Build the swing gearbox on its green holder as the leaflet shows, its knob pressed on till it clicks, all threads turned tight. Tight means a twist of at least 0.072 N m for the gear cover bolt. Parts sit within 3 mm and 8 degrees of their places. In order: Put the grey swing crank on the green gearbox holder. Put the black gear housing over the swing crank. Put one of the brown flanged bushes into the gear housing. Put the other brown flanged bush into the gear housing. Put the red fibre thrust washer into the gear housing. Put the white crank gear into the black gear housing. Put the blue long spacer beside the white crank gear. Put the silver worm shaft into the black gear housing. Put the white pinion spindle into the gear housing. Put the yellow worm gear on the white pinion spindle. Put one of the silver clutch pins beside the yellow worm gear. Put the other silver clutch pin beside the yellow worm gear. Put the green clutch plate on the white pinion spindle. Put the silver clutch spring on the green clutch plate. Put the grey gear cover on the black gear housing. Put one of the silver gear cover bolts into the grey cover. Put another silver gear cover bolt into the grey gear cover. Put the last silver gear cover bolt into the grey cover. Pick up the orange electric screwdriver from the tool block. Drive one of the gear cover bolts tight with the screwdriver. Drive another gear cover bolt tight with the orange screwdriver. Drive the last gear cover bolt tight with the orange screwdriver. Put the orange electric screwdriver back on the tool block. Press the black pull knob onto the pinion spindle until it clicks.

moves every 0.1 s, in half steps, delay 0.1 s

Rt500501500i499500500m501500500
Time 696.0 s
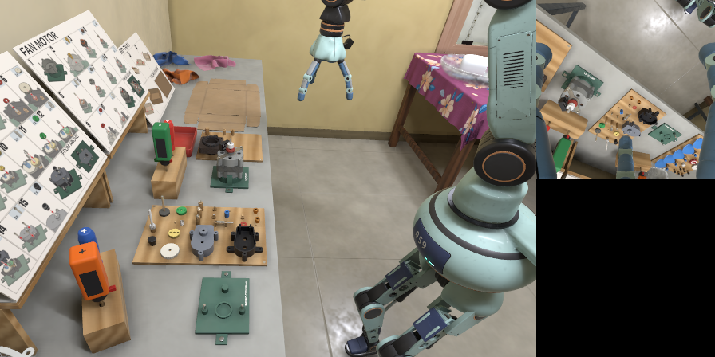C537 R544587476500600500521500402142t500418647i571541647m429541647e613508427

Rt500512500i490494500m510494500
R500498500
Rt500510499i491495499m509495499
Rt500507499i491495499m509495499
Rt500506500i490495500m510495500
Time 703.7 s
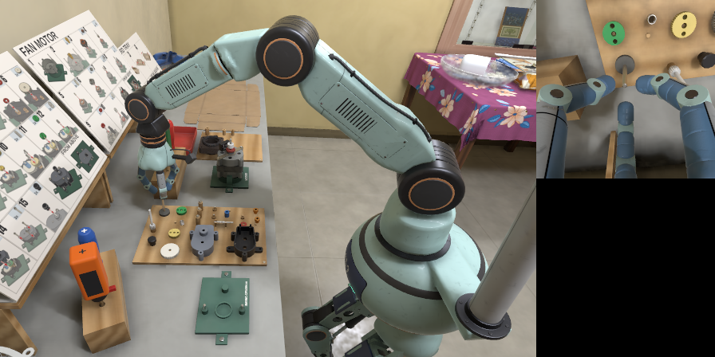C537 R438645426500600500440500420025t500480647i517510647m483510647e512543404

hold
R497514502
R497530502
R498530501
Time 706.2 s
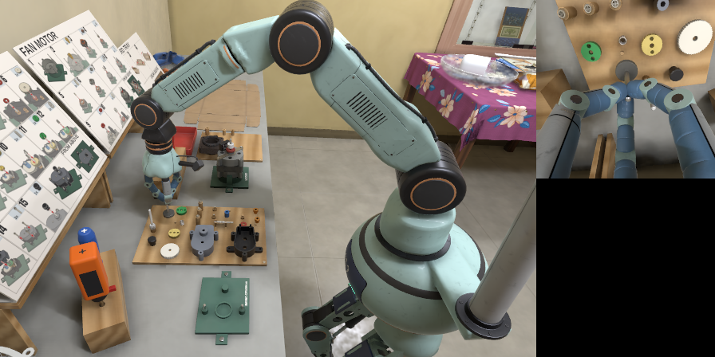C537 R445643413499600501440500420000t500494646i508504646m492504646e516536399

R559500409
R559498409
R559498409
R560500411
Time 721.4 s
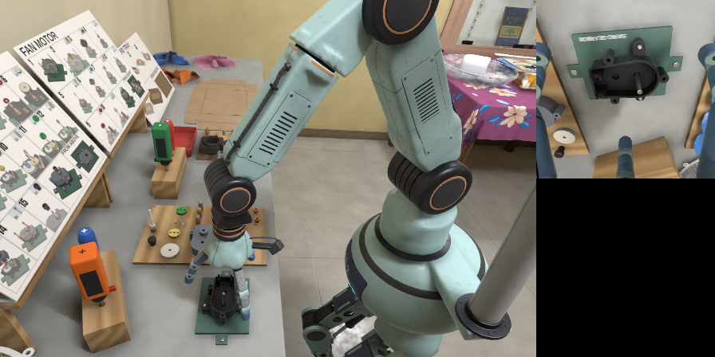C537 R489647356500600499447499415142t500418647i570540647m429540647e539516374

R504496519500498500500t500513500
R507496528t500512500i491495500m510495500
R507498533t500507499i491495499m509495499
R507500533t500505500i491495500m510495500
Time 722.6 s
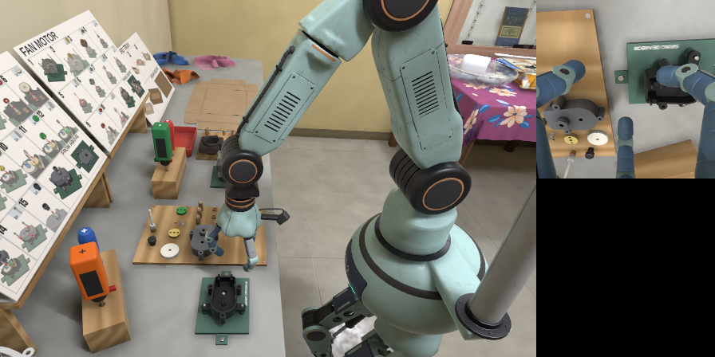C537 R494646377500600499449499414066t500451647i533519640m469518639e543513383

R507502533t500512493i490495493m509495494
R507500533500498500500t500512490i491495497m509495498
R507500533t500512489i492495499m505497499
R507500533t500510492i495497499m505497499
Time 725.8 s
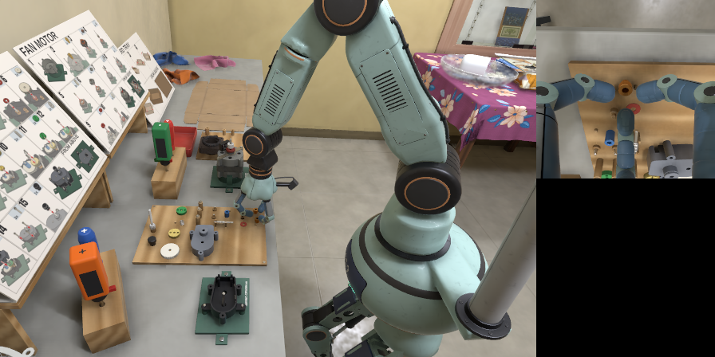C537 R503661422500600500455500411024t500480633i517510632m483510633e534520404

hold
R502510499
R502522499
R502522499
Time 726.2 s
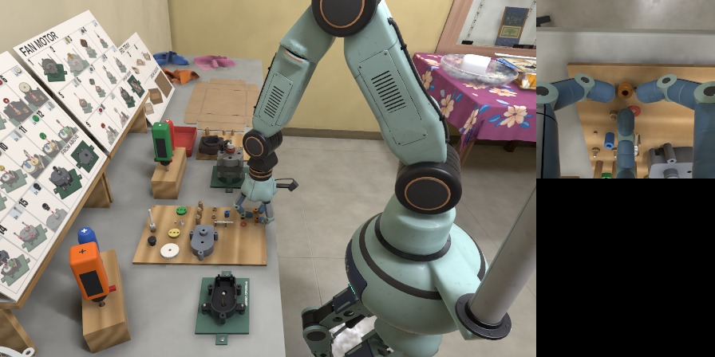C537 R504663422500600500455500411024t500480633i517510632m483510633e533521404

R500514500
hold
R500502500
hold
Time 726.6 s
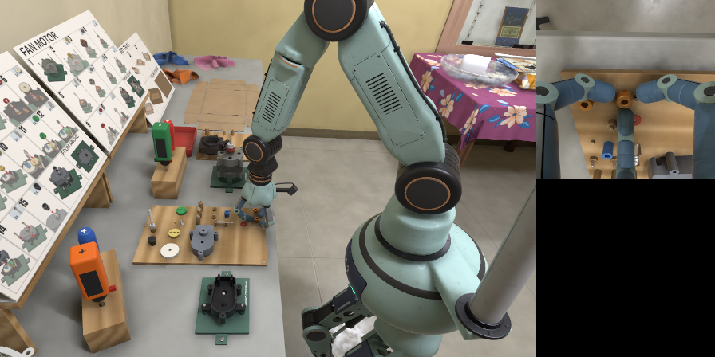C537 R504666422500600500455500411024t500480633i517510632m483510633e531523405

hold
Rt500505500i496497500m504497500
hold
Rt500505500i496497500m505497500
Rt500504500i496498500m505498500
Rt500504500i496498500m505498500
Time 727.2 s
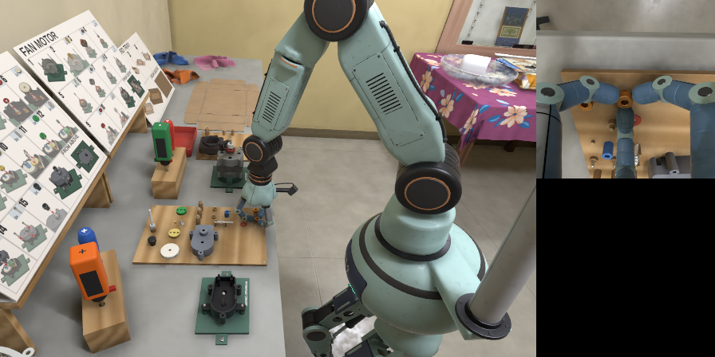C537 R504666422500600500455500411014t500486633i513507633m487507633e531523405

Rt500500499i499500500m501500500
Rt500501498i497498497m503498497
Rt500503497i495497496m505497495
R500500500t500503498m505497496
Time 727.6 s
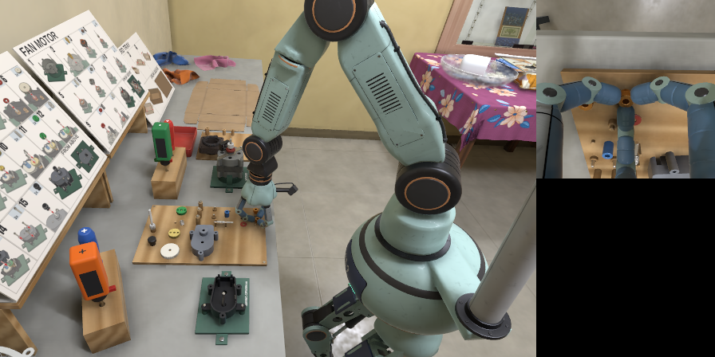C537 R504666422500600500455500411012t500486633i512507633m488507633e531523405

R500492500
R500482500500498500500i496498498m504498498
R500462500500494500500
R499442498500490500500
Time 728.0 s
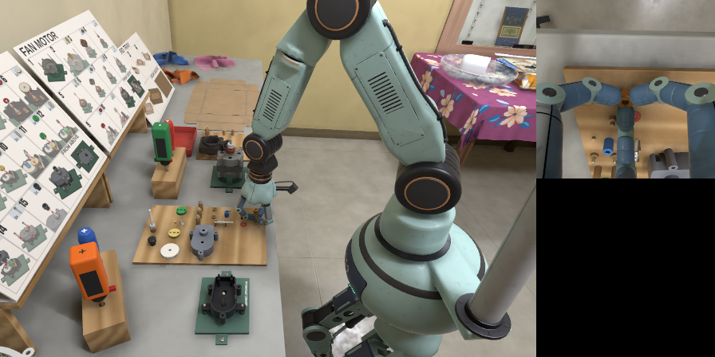C537 R504664422500600500455500411010t500487632i512506632m489506632e532521405

R497426486500486500500
R492422470499484498500
R487446443499484498500
R478476416500482500500
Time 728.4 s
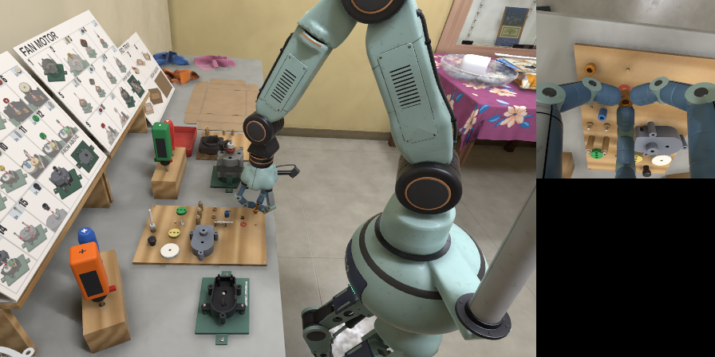C537 R503647417500600500465500406010t500487632i512506632m489506632e546512396

R476494404498482501500
R476500404497482499500
R476500404497482499500
R477500401498482501500
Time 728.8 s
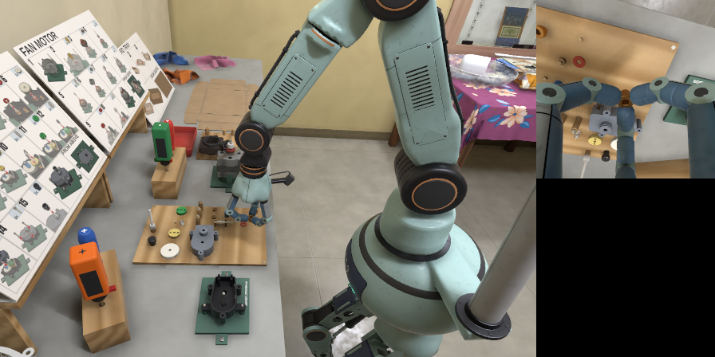C537 R498646399500600501477501403010t500487632i512506632m489506632e546511390

R477502401498482501500
R476502404497484499500
R477502401497482499500
R477502405498482501500
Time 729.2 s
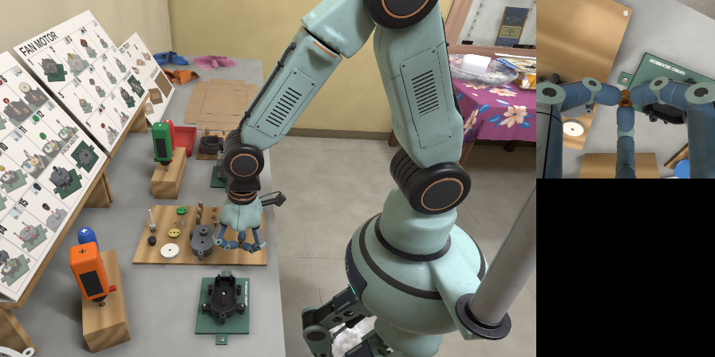C537 R493645377500600501490501400010t500487632i512506632m489506632e543513383

R478500407498484501500
R480500415498486501500m503497498
R485506440
R491508464
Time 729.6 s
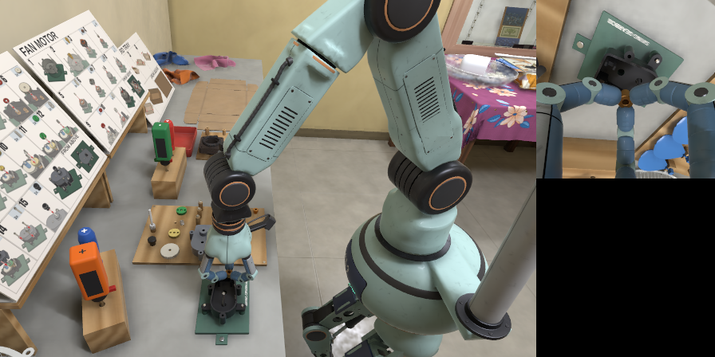C537 R489645357500600501503501400010t500487632i512506632m489506632e540515375

R496506481
hold
hold
hold
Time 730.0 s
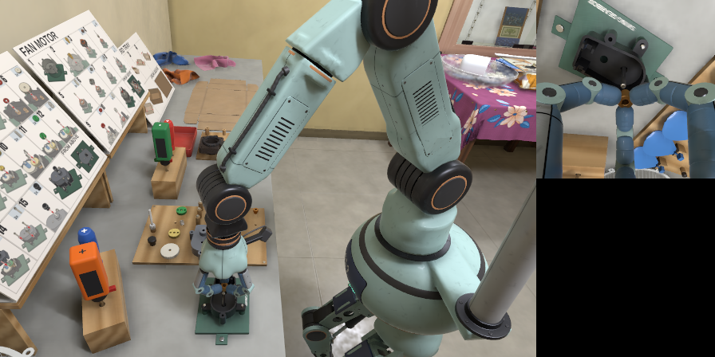C537 R488647352500600500504500400010t500487632i512506632m488506632e538517372

R497512504
R496526505
R497534502
R499534498
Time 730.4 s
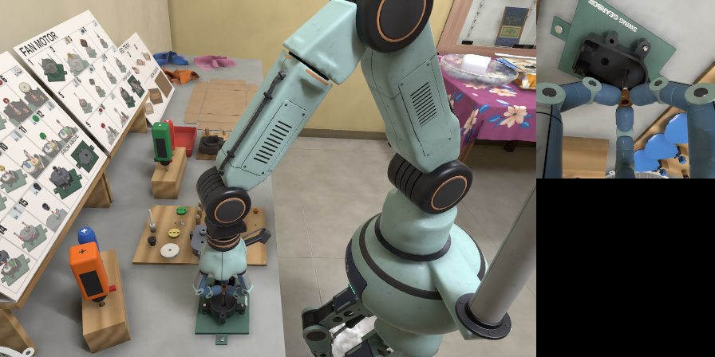C537 R487650352500600500503500400010t500487632i512506632m488506632e536518372

R502534499i497497497
R500532500
R500524500
R500516500
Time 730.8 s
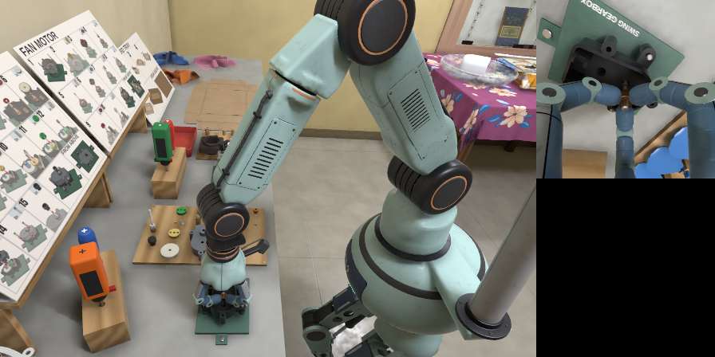C537 R487657352500600500503500400010t500486632i512506632m488506632e531522370

R501510502
R500504500
R500500500
hold
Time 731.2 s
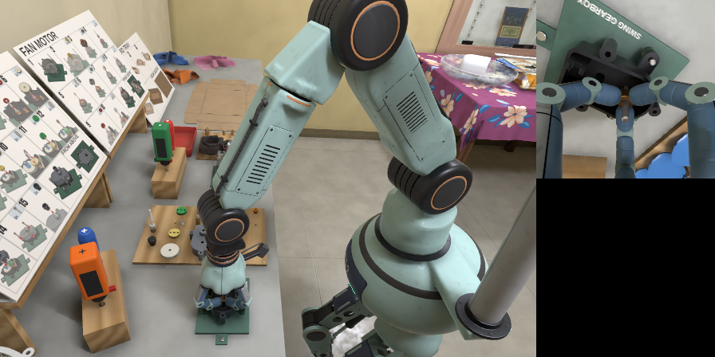C537 R487659352500600500503500400010t500486632i512506632m489506632e530523370

Rt500502499i497498498m503499498
Rt500501500i499499500m501499500
Rt500499500i501501500m499500500
Rt500497500i503502500m497501500
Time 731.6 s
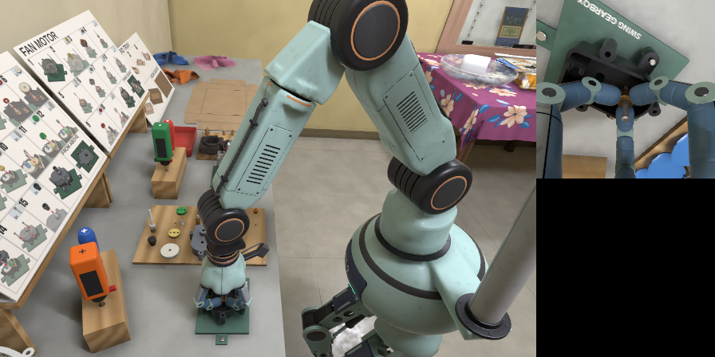C537 R487659352500600500503500400012t500486633i513506632m488506632e530523370

Rt500495500i504502500m495502500
Ri503502500m496502500
Ri503501500
Ri502501500
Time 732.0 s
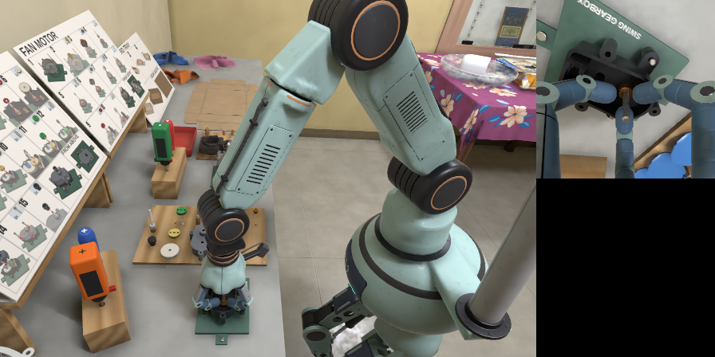C537 R487659352500600500503500400020t500481633i516508631m485507632e530523370

Ri502501500m498502501
Rm498502501
R500498500
R500486500m498502501
R500470500i500500501
R500456500
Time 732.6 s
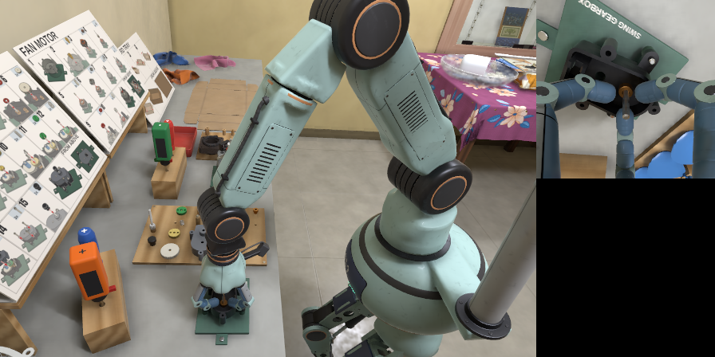C537 R487657352500600500503500400023t500481633i517509631m483509632e532521371

R500450500i499501501
R500460500
R500470500
hold
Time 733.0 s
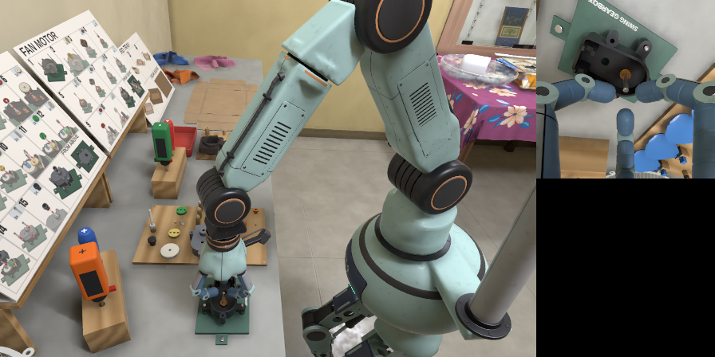C537 R487647352500600500503500400023t500481633i517510633m483510632e538517373

R500496500
hold
hold
Rt500505502i495497501m506497501
hold
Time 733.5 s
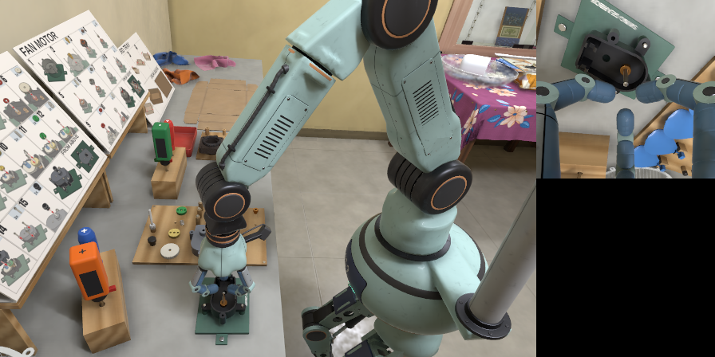C537 R487646352500600500503500400023t500481633i516510633m483510633e538517373

Rt500504502i495497501m506497501
Rt500501502i495497501m506497501
Ri495497501m506497501
Ri494497501m506497501
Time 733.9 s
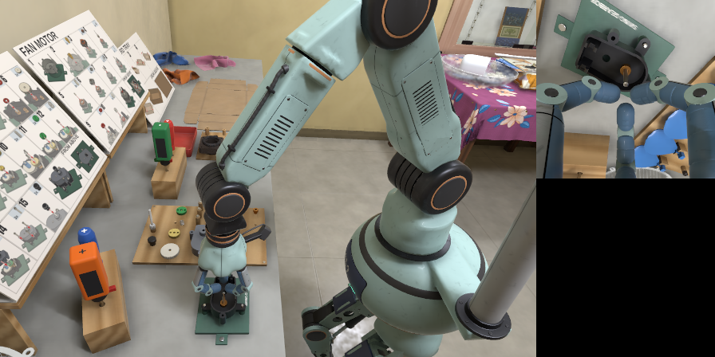C537 R487646352500600500503500400011t500485635i511507634m489506634e538517373

Rt500499501i494497500m506497500
Ri495497500m504497501
Rt500499501i497498501m503498501
Ri498499502m502500502
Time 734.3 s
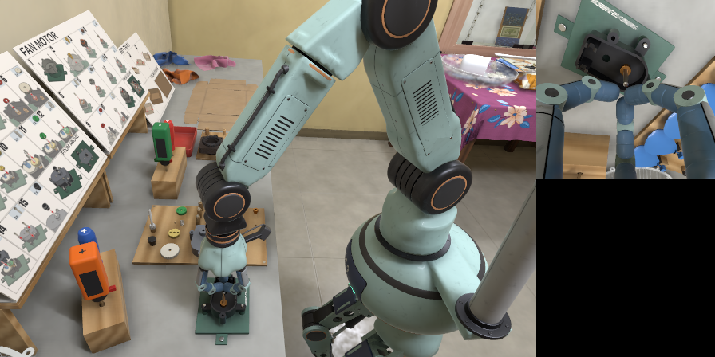C537 R487646352500600500503500400004t500484637i507503637m494502637e538517373

Rt500500501i498500502m501501503
Ri499501503m500501503
R499498503i500501503m499501503
R503490517500504500500i501501503m498502503
R507484537500510500500t500499501i502502503m498502503
R512488567500516500500t500498502i503502503m498502503
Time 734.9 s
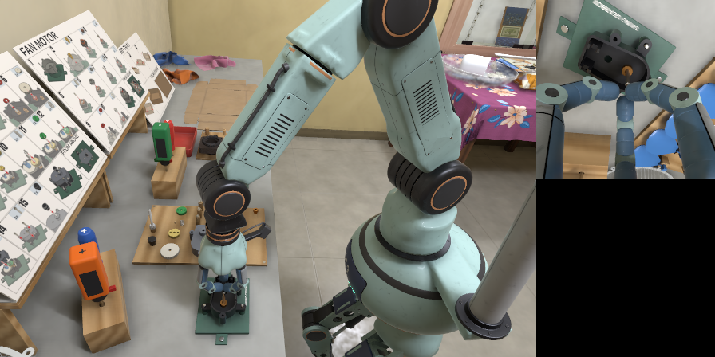C537 R487645354500600500502500400006t500485638i508504642m492504642e539516374

R517496591499522498500t500498503i503502503m497502503
R518500602500524500500t500498503
R520500606502524499500t500498503i502501502
R519500604502524499500t500497503
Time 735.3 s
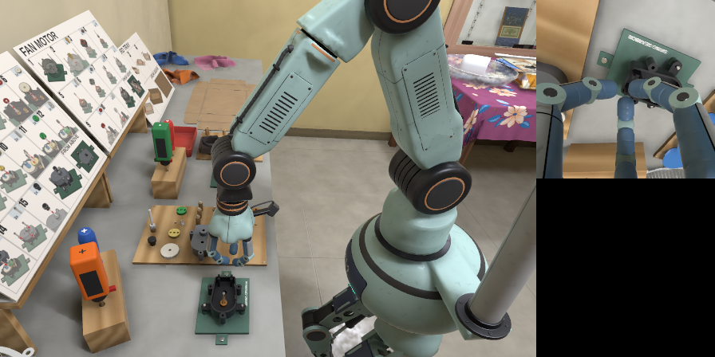C537 R491644372500600499487499401013t500482641i511506646m489507646e543513381

R520500606502524499500t500497503
R520500606502524499500t500496503
R520500606502524499500t500496503
R520500606502524499500
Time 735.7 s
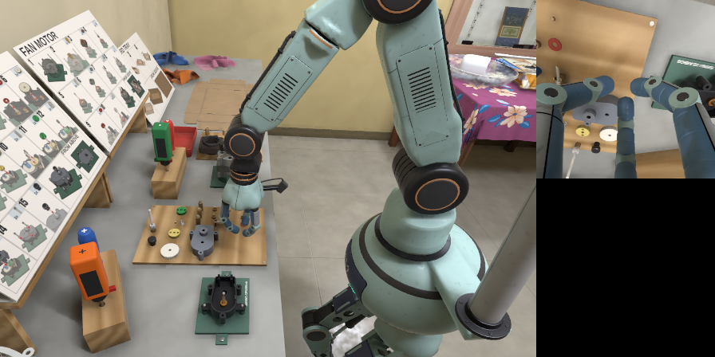C537 R495644395500600499469499405017t500478645i512507647m489507646e545511389

R519502604502524499500
R519506604502524499500
R519512599502524499500
R514540575503524501500
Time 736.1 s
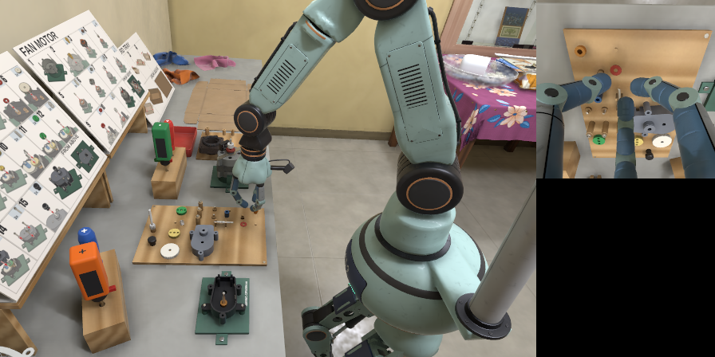C537 R499645421500600498450499413019t500475647i512507647m489507646e545513400

R508566546504520500500
R503564521503512498500
R501546506
R501524502
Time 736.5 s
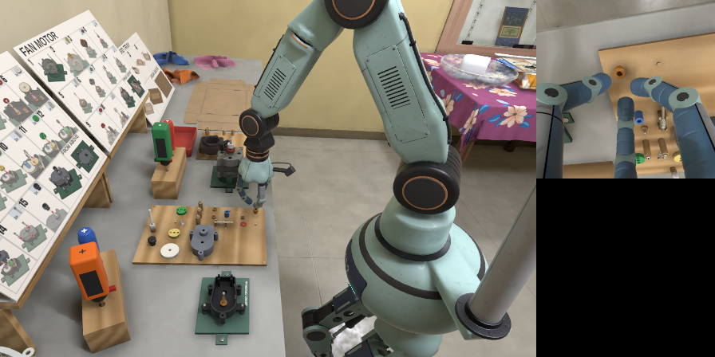C537 R501656430501600499440500420019t500475647i512507647m488507646e536519407

hold
hold
hold
R501510497
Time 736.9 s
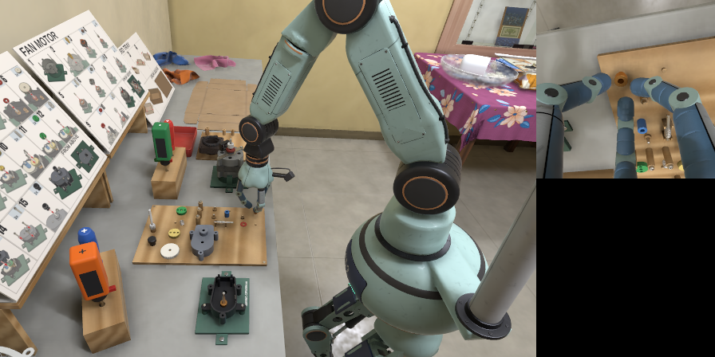C537 R501658430500600500440500420019t500475647i512507647m488507646e535520407

R503520496
R502520499
R500514500
hold
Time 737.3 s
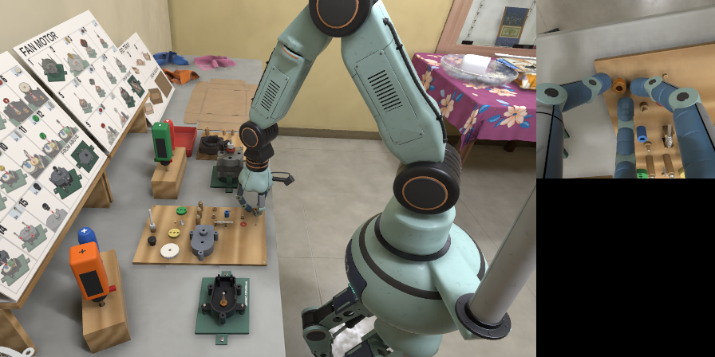C537 R501662430501600500440500420019t500475647i512507647m488507646e533522408

R500502500
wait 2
Rt500502500i499499500m501499500
hold
Rt500502500
Rt500503500i499499500m501499500
Ri499499500m501499500
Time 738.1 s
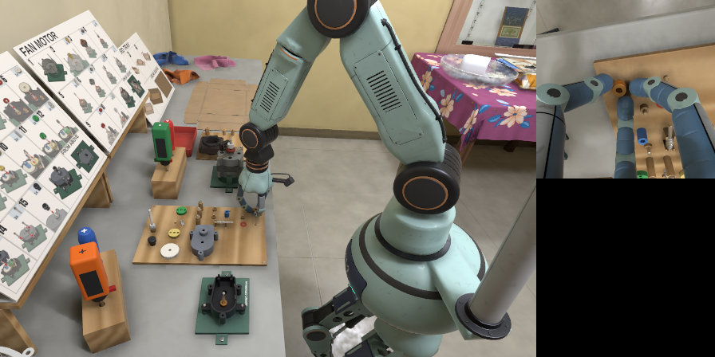C537 R501662430500600500440500420016t500477647i511506647m489506646e533522408

Rt500503499i499499500m501499500
Ri498499500m502499500
Rt500503499
hold
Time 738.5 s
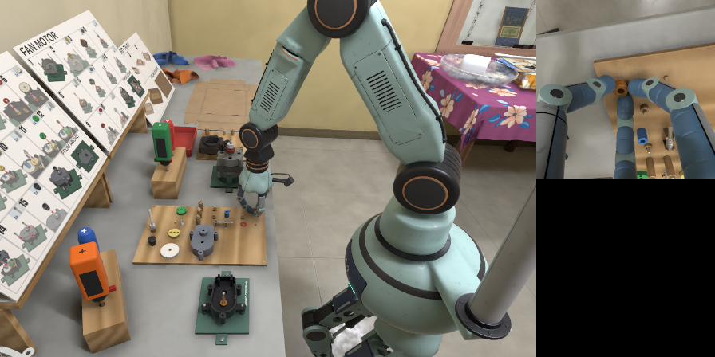C537 R501662430500600500440500420013t500480647i510505647m490505646e533522408

hold
R500480500500498500500t500502500i498500500
R498456497500494500500
R495438480500486500500
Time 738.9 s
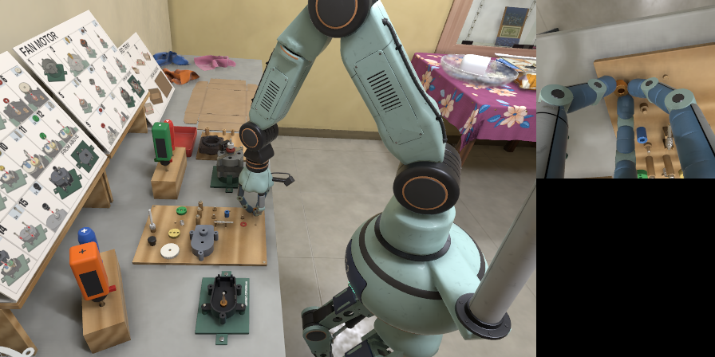C537 R501659430500600500441500419011t500481647i509506648m491505647e536519407

R492434457500478500500i498498499m502500500
R486456430500476500500
R481484410498476501500
R478496400497476499500
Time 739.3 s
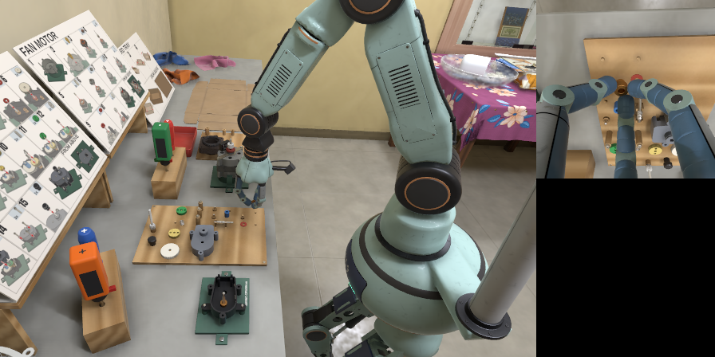C537 R500648421500600501453500412011t500481647i509506648m491506647e543514399

R478500400499474498500
R478500400500474500500
R480500399498476501500
R480500399498476501500
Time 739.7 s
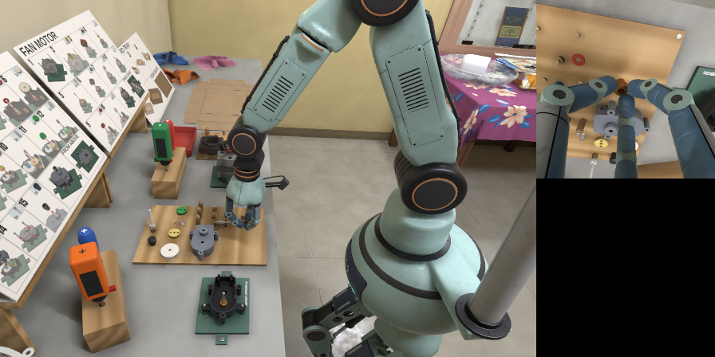C537 R495648399500600501471501404011t500481647i509506648m491506647e542513391

R478502400498474501500
R479502402497474499500
R478500400497476499500
R479502406498478501500
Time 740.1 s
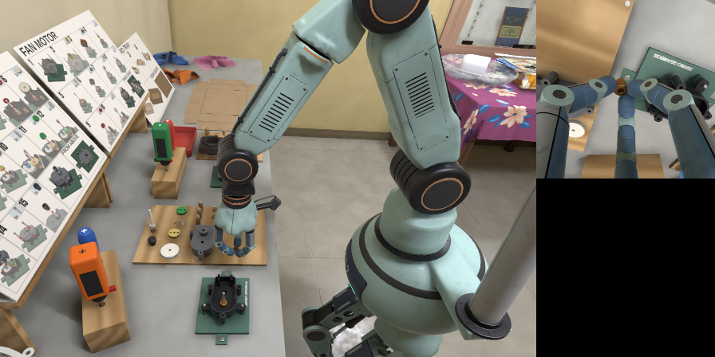C537 R491648377500600501490501401011t500481647i509506648m491506647e540514382

R483504416498480501500
R488514442497488499500
R493522472
R497518490
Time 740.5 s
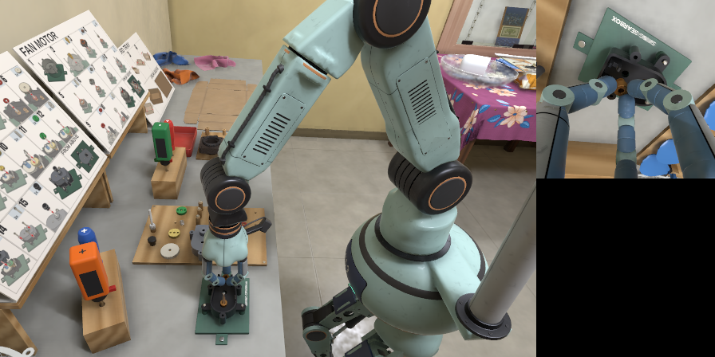C537 R487649359500600501503501400010t500481647i509506648m491506647e537517375

R501506497498500501500
hold
hold
R497514504492500507500
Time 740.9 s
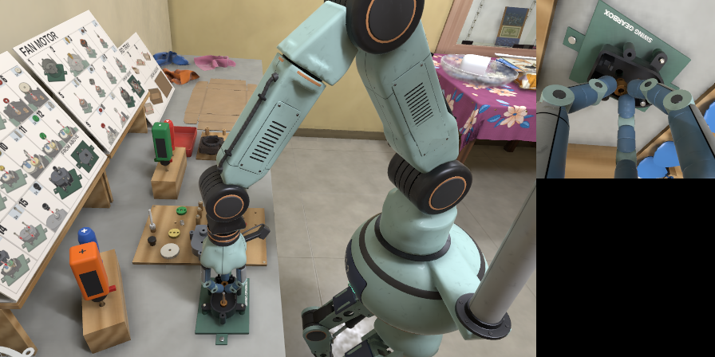C537 R487651358500600500504500400010t500481647i509506648m491506647e535519374

R497524506486500512500
R498522505
R501516502497500504500
R500510500
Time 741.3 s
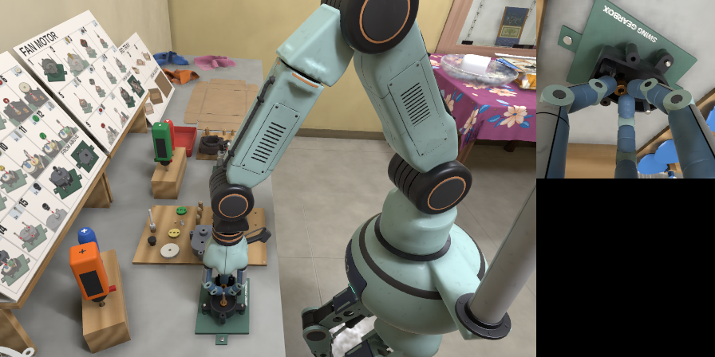C537 R487656358495600494504494400010t500481647i509506648m492506647e533520375

hold
hold
hold
R500504500498500501500
